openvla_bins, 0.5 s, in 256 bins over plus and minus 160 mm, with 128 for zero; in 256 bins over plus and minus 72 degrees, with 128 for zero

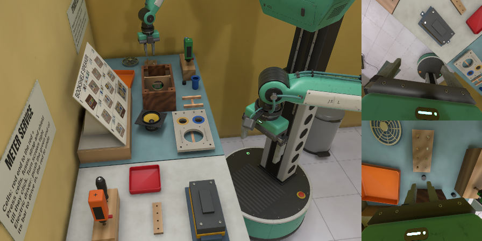R -172 -374 1702, 1 76 65, 95 -22 24, 28. L 227 73 877, 1 76 65, -60 -52 61, 110. Base. Camera 963, -1 -76 -65

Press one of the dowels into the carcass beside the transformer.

106 98 212 129 182 174 65 128 128 128 128 128 128 255 128 128 128
